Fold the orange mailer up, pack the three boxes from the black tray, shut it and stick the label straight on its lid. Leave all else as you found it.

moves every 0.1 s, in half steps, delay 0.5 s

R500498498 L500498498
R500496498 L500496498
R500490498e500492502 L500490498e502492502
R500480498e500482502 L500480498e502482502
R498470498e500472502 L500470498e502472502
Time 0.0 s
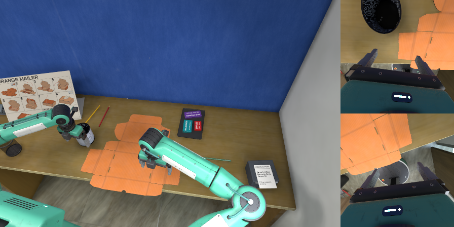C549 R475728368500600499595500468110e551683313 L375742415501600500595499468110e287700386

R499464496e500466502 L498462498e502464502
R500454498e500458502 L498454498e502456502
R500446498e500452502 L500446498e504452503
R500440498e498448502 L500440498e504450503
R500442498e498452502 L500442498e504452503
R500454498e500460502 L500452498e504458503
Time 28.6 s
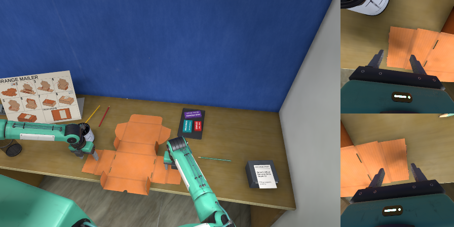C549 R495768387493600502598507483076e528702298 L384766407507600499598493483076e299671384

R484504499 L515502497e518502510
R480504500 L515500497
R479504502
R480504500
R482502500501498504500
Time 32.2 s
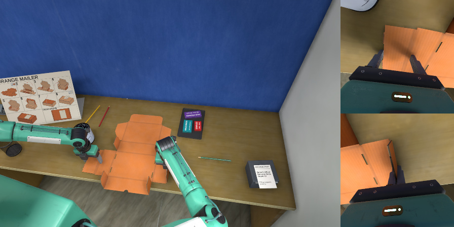C549 R487772389501600499599499484002e522704304 L388772406505600499599495484077e305674386

L555452489497502475491
L568466487495502475500
L573492484495502473490e520516504
L570520486495500473500
L537536489497500485488
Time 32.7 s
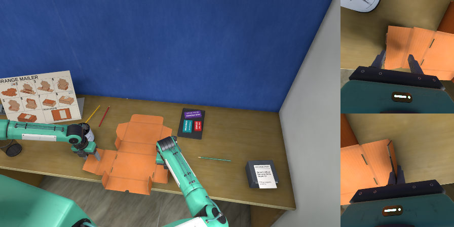C549 R488772389502600499599498484002e523704304 L389764406512599498598487485065e300671385

R489498502502500502500 L486540499500500510500
L458518506505500525487
L446510505506500532500
L452512505505500534488
R498498498 L467520504505500536500
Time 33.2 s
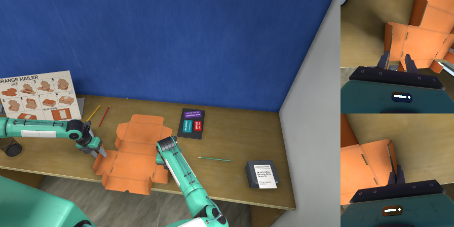C549 R488772388501600499599498484002e522704304 L405755403532595495593468485046e302671386

L481518502506500530500
L494508501
L498500500
hold
L500498498500500500489
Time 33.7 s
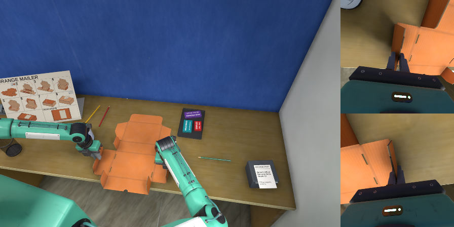C549 R486772389500600499599499484002e522704304 L396762404512599497598487484011e305672387

hold
hold
hold
hold
hold
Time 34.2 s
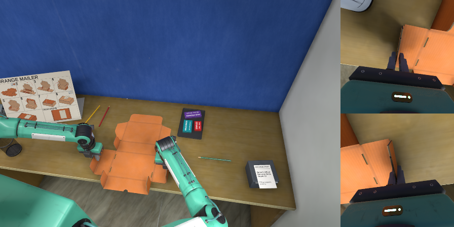C549 R486772389500600499599500484002e522704304 L394765405499600500599501484011e309673389

R492472498 L507470497e504484509
R484444501 L515442495e505472515
R471430504e504484521 L530430494
R456436505e497488526 L545438491
R444446507 L557446489
R435458509 L564458488
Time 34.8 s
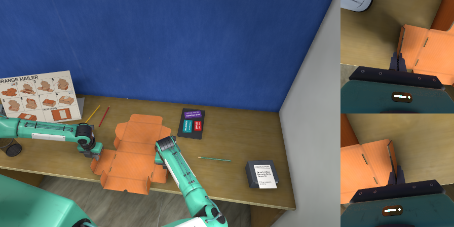C549 R486772389500600499599500484002e522704304 L394764405499600500599501484002e309673389

R433474511 L568472487
R439486510502500502511 L562486488500502498511
R460496506 L538494491
L515498497500500498500
hold
